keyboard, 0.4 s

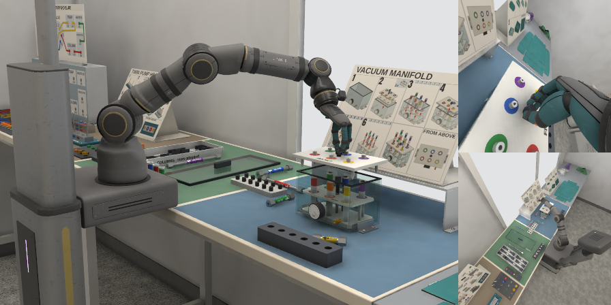R 286 361 1561, 0 100 -3, 39 -3 -92, 10, tips 13 27 104, 17 49 105, 3 50 105. Base. Camera 553, 0 23 97, 100 0 0

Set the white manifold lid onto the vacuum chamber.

> f5 s1 e1 x10
